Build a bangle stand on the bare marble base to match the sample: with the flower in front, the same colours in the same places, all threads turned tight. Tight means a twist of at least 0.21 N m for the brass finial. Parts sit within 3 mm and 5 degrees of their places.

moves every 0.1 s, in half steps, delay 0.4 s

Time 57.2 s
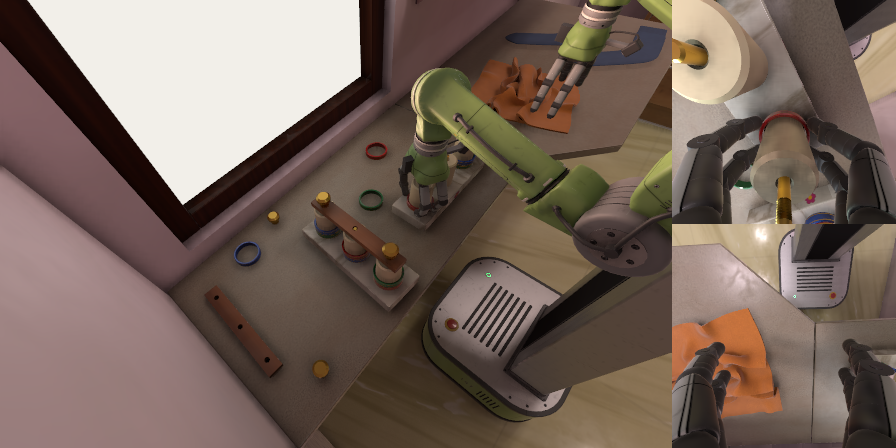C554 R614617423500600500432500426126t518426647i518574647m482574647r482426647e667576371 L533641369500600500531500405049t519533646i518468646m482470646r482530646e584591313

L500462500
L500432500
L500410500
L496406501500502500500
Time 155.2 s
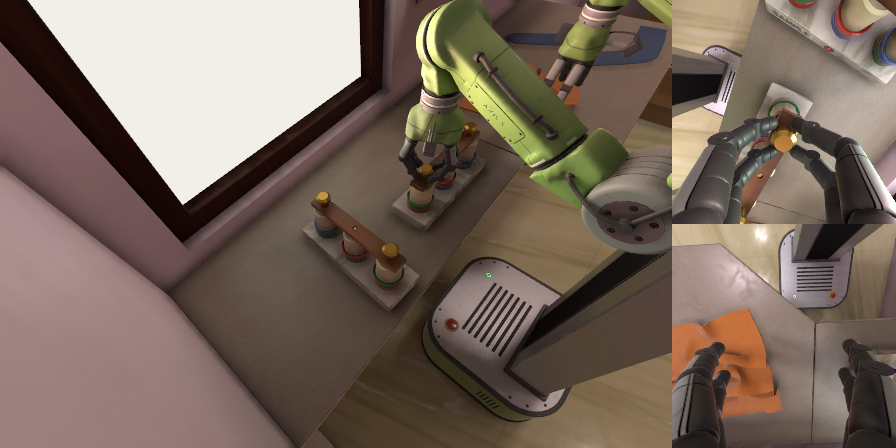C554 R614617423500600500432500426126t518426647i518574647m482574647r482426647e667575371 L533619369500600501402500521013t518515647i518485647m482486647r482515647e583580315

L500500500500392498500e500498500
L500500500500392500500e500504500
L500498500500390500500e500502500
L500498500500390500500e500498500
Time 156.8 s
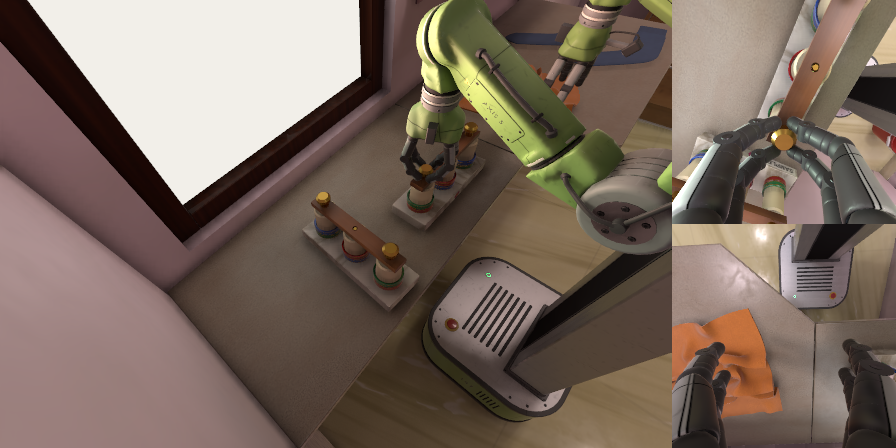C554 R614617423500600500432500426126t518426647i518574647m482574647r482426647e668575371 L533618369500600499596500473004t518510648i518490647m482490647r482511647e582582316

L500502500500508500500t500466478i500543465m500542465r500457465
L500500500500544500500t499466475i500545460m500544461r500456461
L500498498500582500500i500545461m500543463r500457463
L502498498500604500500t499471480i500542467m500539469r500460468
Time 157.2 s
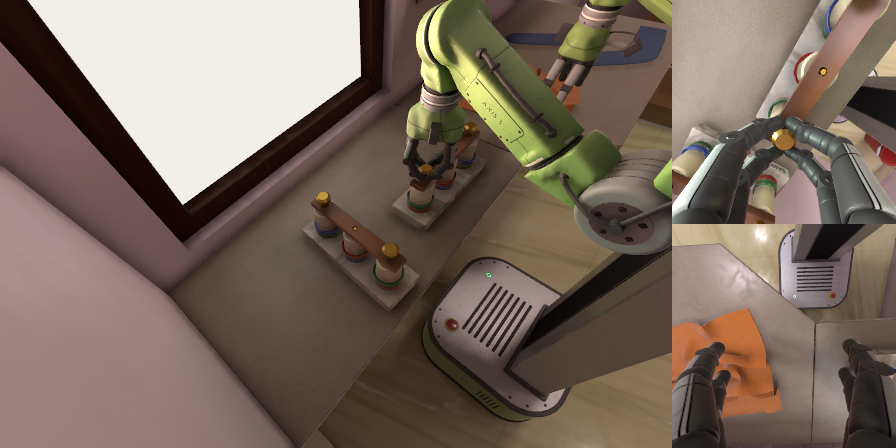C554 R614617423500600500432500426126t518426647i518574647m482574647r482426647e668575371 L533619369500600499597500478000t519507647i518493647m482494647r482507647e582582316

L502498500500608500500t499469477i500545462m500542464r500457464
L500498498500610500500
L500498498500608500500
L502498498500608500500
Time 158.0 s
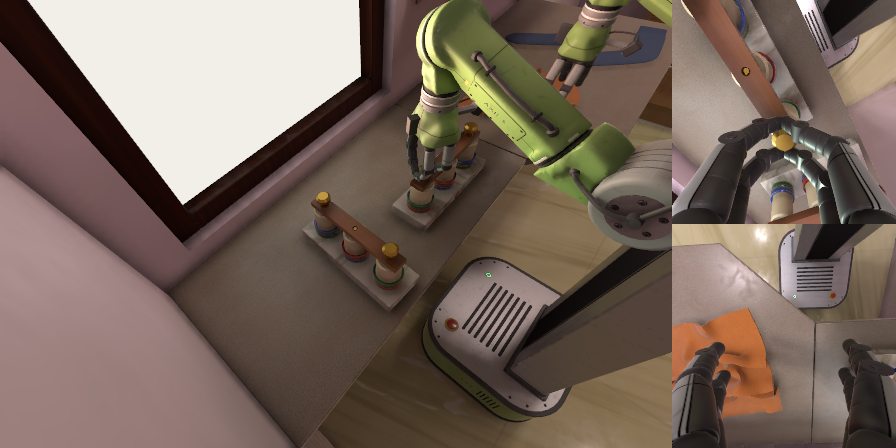C554 R614617423500600500432500426126t518426647i518574647m482574647r482426647e668575371 L533619369500600500518500402000t520502645i518494646m482496645r482505645e583578315

L500498498500608500500e502494498
L500498498500608502500
L498498498500608502500e500500500
L498498498500608500500e500502500
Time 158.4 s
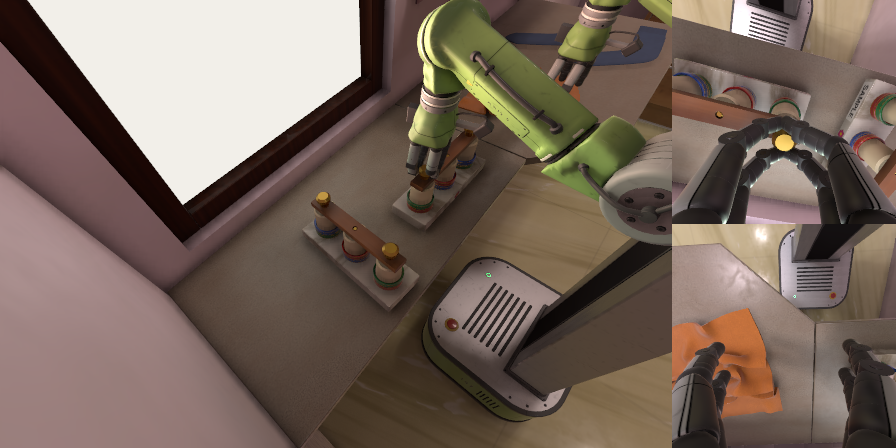C554 R614617423500600500432500426126t518426647i518574647m482574647r482426647e668575371 L533619369500600500443501418000t520502645i518494646m482496645r482505645e584574314

L498498498500608500500
L498498500500608500500e500498500
L498498498500608502500e500502500
L498498500502608502500
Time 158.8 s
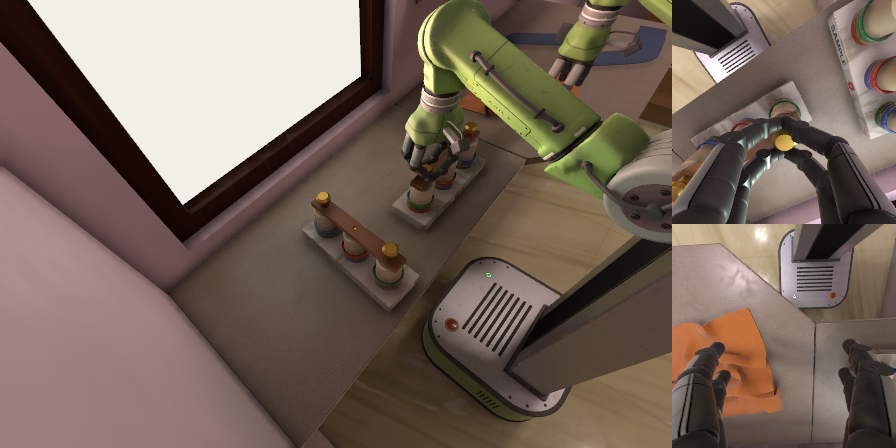C554 R614617423500600500432500427126t518426647i518574647m482574647r482426647e667575371 L533619369500600500402500481000t520502645i518494646m482496645r482505645e584573314

L498498500500608500500
L498498500500608500500
L498498500500610500500
L498498500500610500500
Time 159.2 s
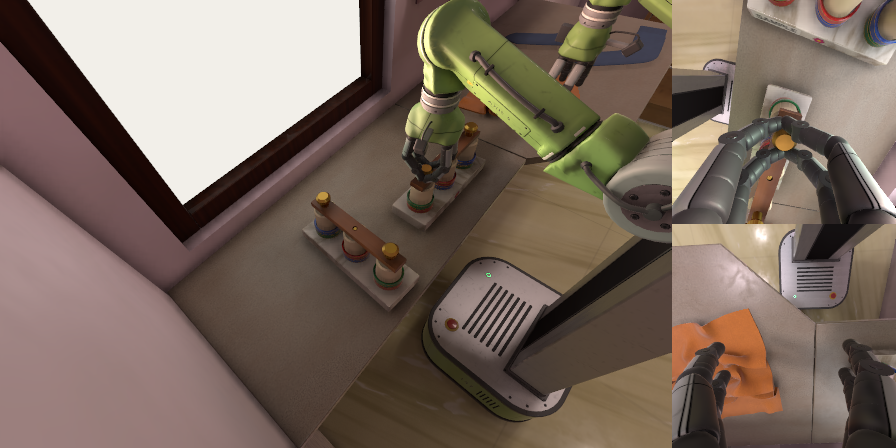C554 R614617423500600500432500426126t518426647i518574647m482574647r482426647e667575371 L533619369500600500417500555000t520502645i518494646m482496645r482505645e584573314

L498498500500608500500
L498498502502608500500
L498498502502608500500
L500498502500608500500
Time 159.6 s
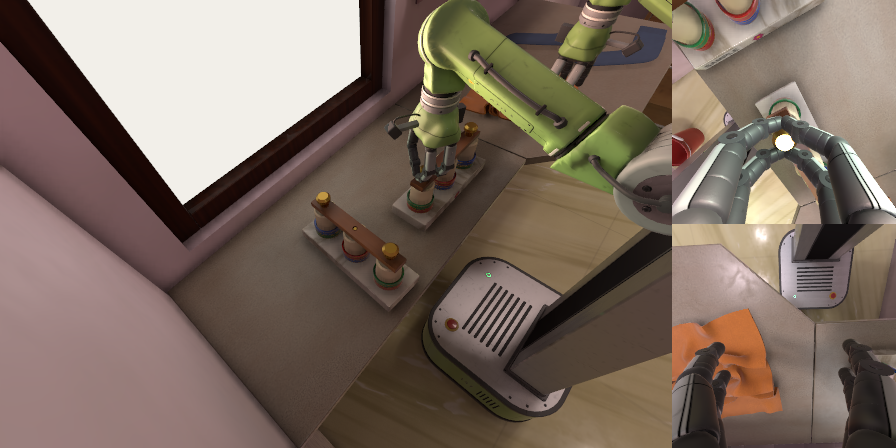C554 R614617423500600500432500426126t518426647i518574647m482574647r482426647e667575371 L533619369501600499480501598000t520502645i518494646m482496645r482505645e584569313

L500498502500608500500t498470478i500545462m500541465r500458464
L500498502500608500500t498479486i500535474m500532476r500467476
L500498502500600500500t499497497i500513492m500510494r500489493
L500498502500566500500t499510502i500494500m500492501r500507501
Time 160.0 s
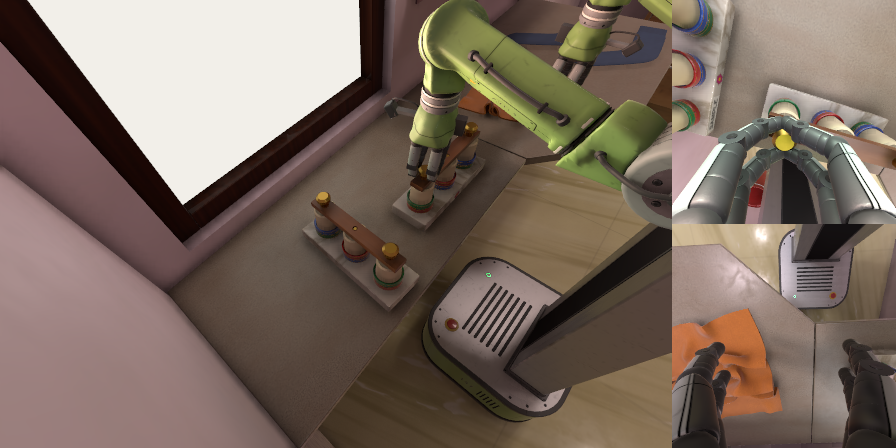C554 R614617423500600500432500426126t518426647i518574647m482574647r482426647e667575371 L533619369500600500554500584000t520502645i518494646m482496645r482505645e584566313

Lt499512502i500492500m500490501r500509501
L502498500r500509501
Lt499508501m500493501r500508501
Lt500503501m500497501
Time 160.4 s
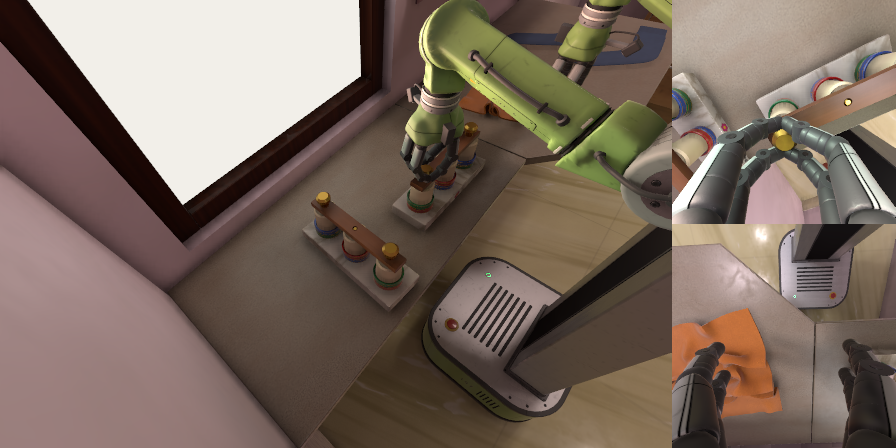C554 R614617423500600500432500426126t518426647i518574647m482574647r482426647e667575371 L533619369500600500596500527000t520504645i518493646m482495645r482506646e584566313

L500502500500492500500t500501500r500501500e498510502
L500500500500456500500t500499500r500499500
L500500498500418500500r500498500
L500498500500396500500m500501500
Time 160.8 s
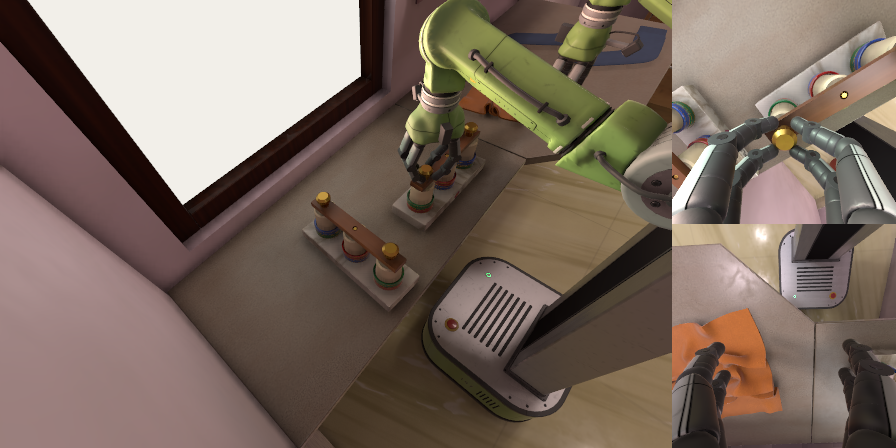C554 R614617423500600500432500426126t518426647i518574647m482574647r482426647e667575371 L533619369500600500598500522013t518515647i518486646m482486646r482515647e584566313

L500500500500392498500
L500500500500392498500
L500500500500392500500
L502500500500392500500
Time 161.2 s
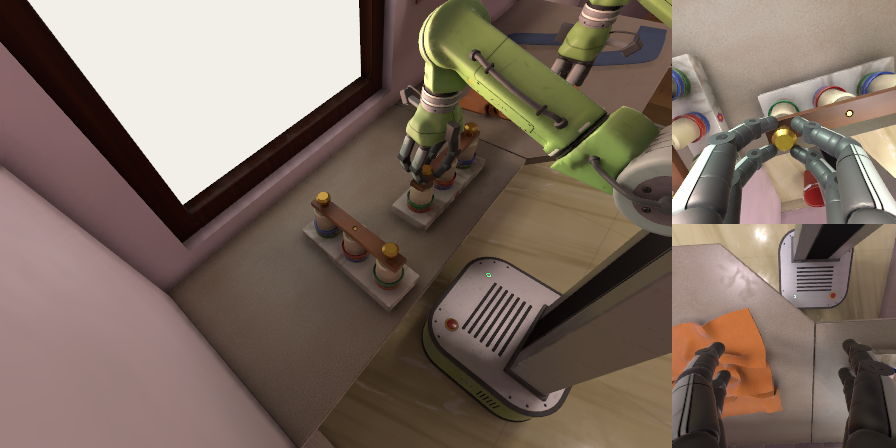C554 R614617423500600500432500426126t518426647i518574647m482574647r482426647e667576371 L533619369500600500582500558013t518515647i518485646m482485647r482515647e584569313

L502500500500392500500
L500500498500392500500
L500500500500390500500
L500500500500390498500
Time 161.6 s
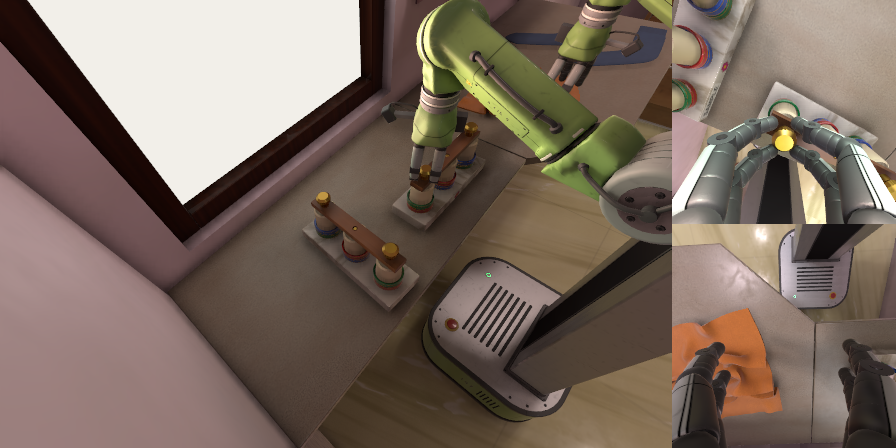C554 R614617423500600500432500426126t518426647i518574647m482574647r482426647e667576371 L533619369500600500518500598013t518515647i518485646m482486647r482515647e584574314

L500500500500392498500
L500500500500392500500e498504502
L500500500500392500500
L500500500500392500500e500500502
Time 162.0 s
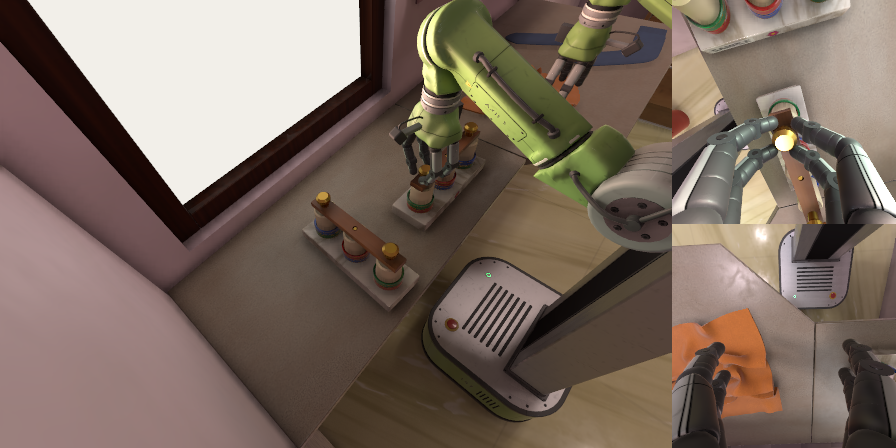C554 R614617423500600500432500426126t518426647i518574647m482574647r482426647e667576371 L533619369500600501443500582013t518515647i518485646m482486647r482515647e583578315

L500500500500392498500e500498500
L502500500500392498500e500496500
L500500500500392500500e500500500
L500498500500392500500e500500500
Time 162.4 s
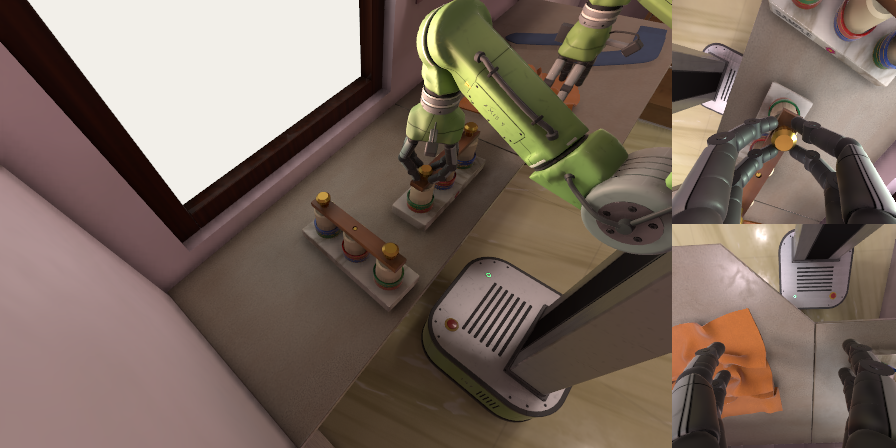C554 R614618423500600500432500426126t518426647i518574647m482574647r482426647e667575371 L533619369500600501402500518013t518515647i518485646m482486647r482515647e583581315

L500498500500392500500e500500500
L500500500500392500500e500500500
L500500500500392500500e500502500
L500500500500390500500e500500500
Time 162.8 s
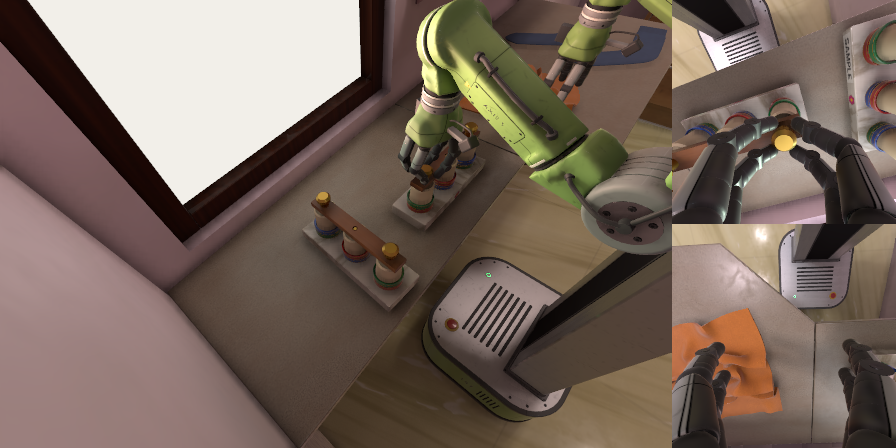C554 R614617423500600500432500426126t518426647i518574647m482574647r482426647e667575371 L533619369500600500417500444013t518515647i518485646m482486647r482515647e583581315

L500500500500392500500e500500500
L500500500502392498500e502498498
L500498500502392500500e502500500
L500498498500392500500e500502500
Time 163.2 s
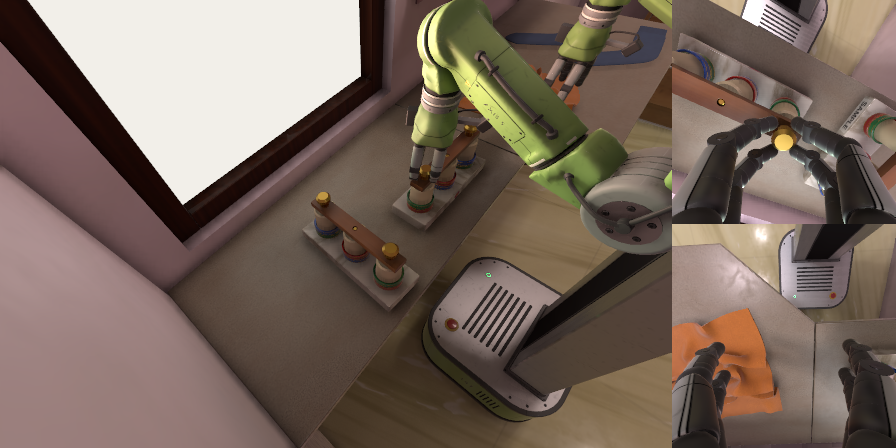C554 R614617423500600500432500426126t518426647i518574647m482574647r482426647e667575371 L533619369499600500480500402013t518515647i518485646m482486647r482515647e582581315

L500500498500392500500t500497500i500502500m500503500r500497500e500502500
L500500500500390500500t500495500i500505500m500506500r500495500e500500500
L500500500500398500500t500495500r500495500
L500500500500436500500t500495500i500505500m500506500r500495500e500504500
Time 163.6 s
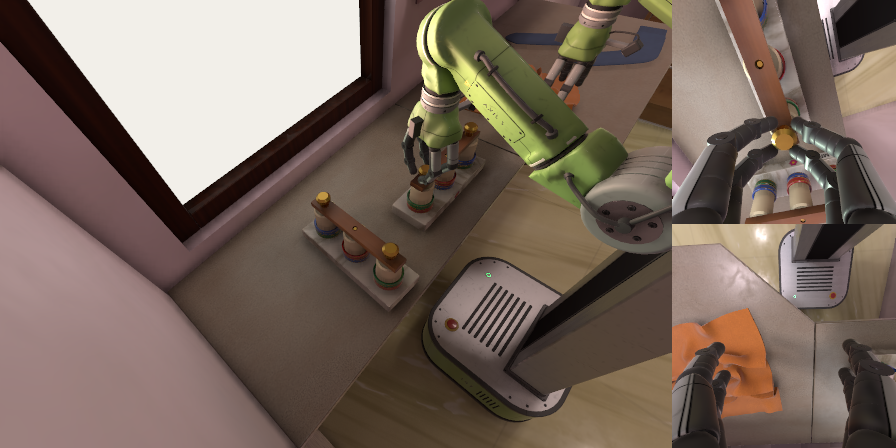C554 R614617423500600500432500426126t518426647i518574647m482574647r482426647e667575371 L533619369499600500554500416013t518515647i518485646m482486647r482515647e582581315

L500500500502474500500t500499500i500501500m500506500r500495500
Li500499500r500495500
Lt500492497i500510496m500511495r500490496
Lt500481491i500525487m500526485r500475486
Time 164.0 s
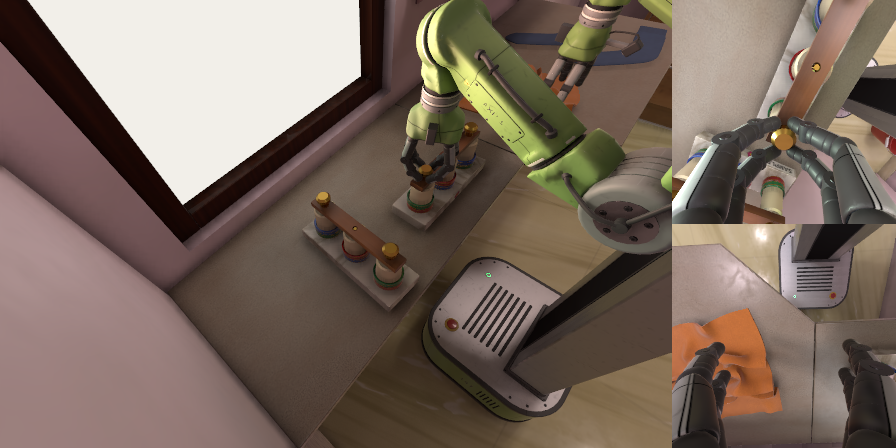C554 R614617423500600500432500426126t518426647i518574647m482574647r482426647e667575371 L533619369500600499597500474005t519511647i518489647m482490647r482510647e582581316

L500500500500508500500t500473484i500536477m500536474r500465475
L500500500500544500500t499475484i500536476m500537473r500464474
L500498500500584500500t499478486i500533478m500534476r500466477
L500498500500604500500t499477485i500534476m500535474r500465475
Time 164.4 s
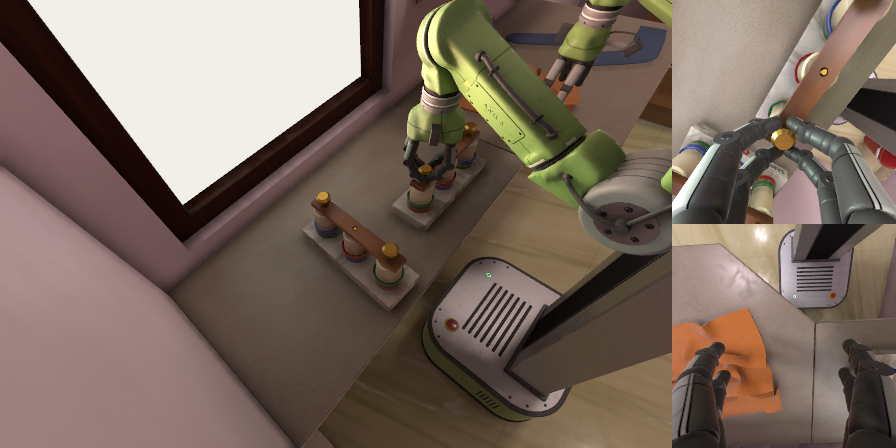C554 R614617423500600500432500426126t518426647i518574647m482574647r482426647e667575371 L533619369500600500598500479001t519508646i518491646m482494647r482507647e582581315

L502498500500608500500t499474483i500538472m500539470r500461471
L500498498500608502500t499471480i500541467m500542465r500458466
L500498498500608502500t499470478i500543465m500543462r500457463
L500498498500608500500
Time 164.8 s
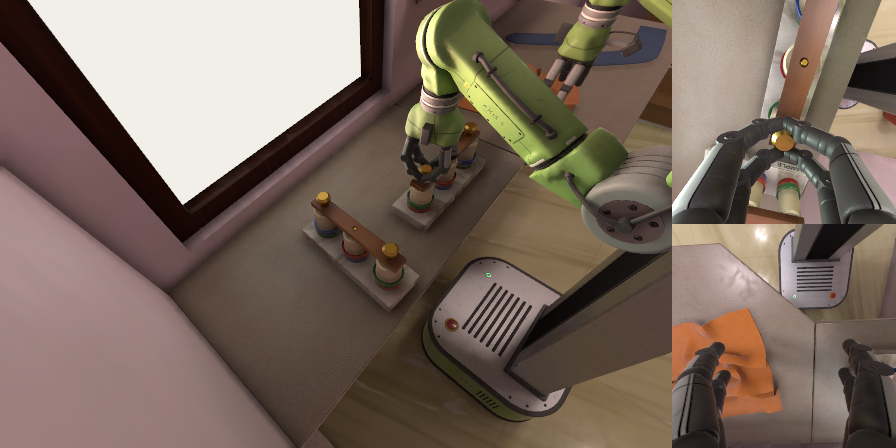C554 R614617423500600500432500426126t518426647i518574647m482574647r482426647e667575371 L533619369500600500582500443000t519504645i518494645m482496646r482506646e582580315

L500498498500608500500
L500498498500608500500
L500498498500608502500r500457464e500490498
L500498498500608502500e500500500
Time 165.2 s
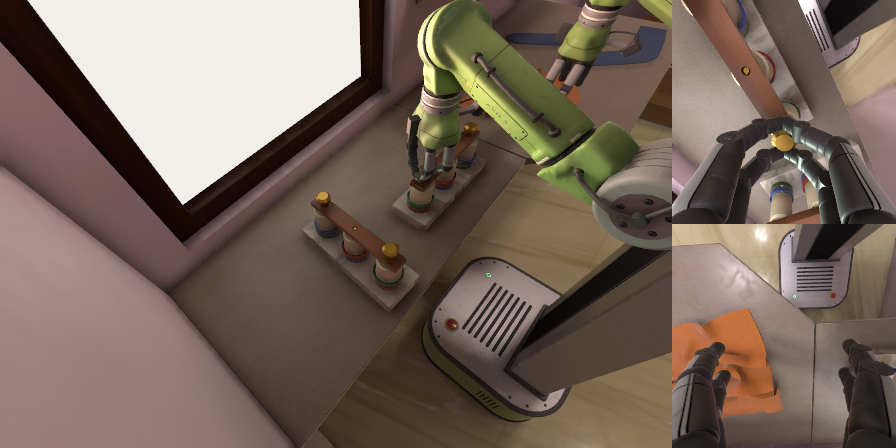C554 R614617423500600500432500426126t518426647i518574647m482574647r482426647e667575371 L533619369500600500519500402000t520503645i518494645m482496646r482505646e583577314

L500498498500608502500
L500498498500608500500e500496500
L500498498500608500500e498502502
L498498498500608500500
